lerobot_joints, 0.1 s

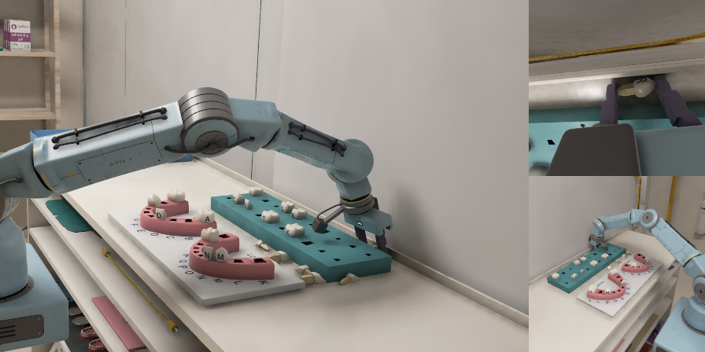R joints 29 66 38 56 -52 57 -16, 787 -157 16, 35 3 -94, 9 -100 0, 47. Torso joints 495. Base. Camera -87 -1200 471, 50 84 -23, 87 -50 6
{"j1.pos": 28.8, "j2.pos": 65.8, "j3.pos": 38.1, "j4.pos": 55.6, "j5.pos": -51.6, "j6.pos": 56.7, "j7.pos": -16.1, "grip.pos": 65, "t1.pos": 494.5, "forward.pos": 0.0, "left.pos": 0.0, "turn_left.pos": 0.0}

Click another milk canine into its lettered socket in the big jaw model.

{"j1.pos": 28.8, "j2.pos": 65.4, "j3.pos": 38.2, "j4.pos": 55.4, "j5.pos": -51.4, "j6.pos": 57.2, "j7.pos": -16.4, "grip.pos": 53, "t1.pos": 494.5, "forward.pos": 0.0, "left.pos": 0.0, "turn_left.pos": 0.0}
